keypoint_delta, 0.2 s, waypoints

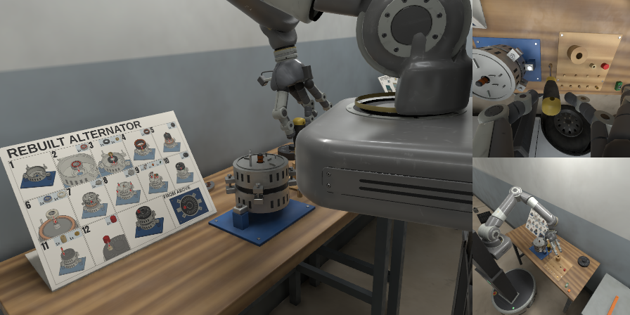R 151 235 939, 14 98 -11, 70 -2 71, 50, tips 0 -37 176, 30 124 157, 0 36 178, -30 125 157. Base. Camera 433, -2 31 95, 100 7 0

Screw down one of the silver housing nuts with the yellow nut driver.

R512498491475503513483504518t500500500i500500500m500499500r500499500
